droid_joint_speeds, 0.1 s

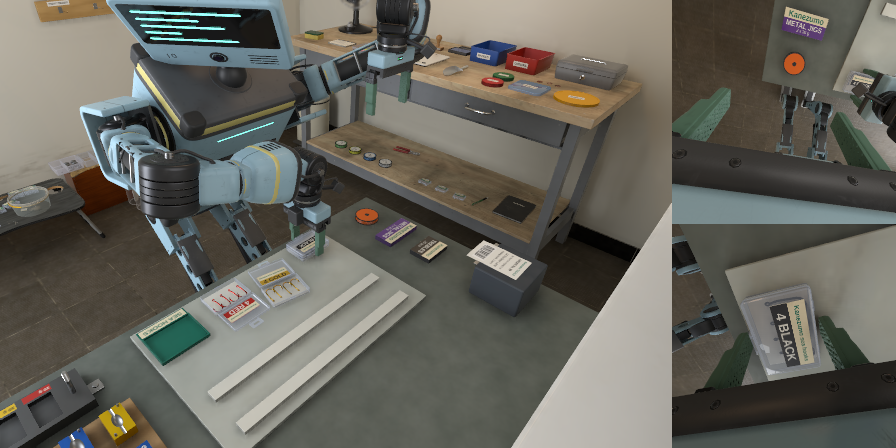R joints 134 16 -104 112 96 -76 4, 408 -16 25, -1 0 -100, 100 0 -1, 73. L joints 154 45 -80 103 121 -114 66, 429 228 317, 0 0 -100, 0 -100 0, 110. Torso joints 317. Base. Camera 1045 -602 687, -56 60 -57, 72 69 2

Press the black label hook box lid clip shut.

[0.00, 0.00, 0.00, 0.00, 0.00, 0.00, 0.00, 0.29, 0.00, 0.00, 0.00, 0.00, 0.00, 0.00, 0.00, 0.00, 0.000, 0.000, 0.000, 0.00]
